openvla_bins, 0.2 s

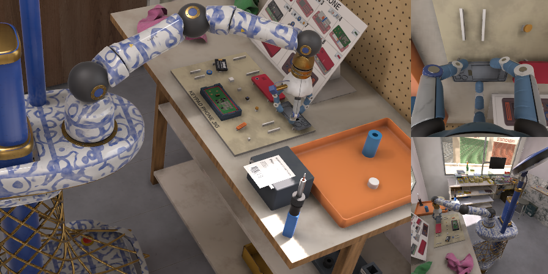R 255 -73 2050, -11 73 68, 1 -68 73, 51, tips 0 -32 146, 29 14 145, -32 18 147. Base. Camera 1351, 10 -73 -68

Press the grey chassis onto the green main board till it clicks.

125 121 123 126 139 138 66 128 128 128 128 128 128 128 128 128 128 128 128
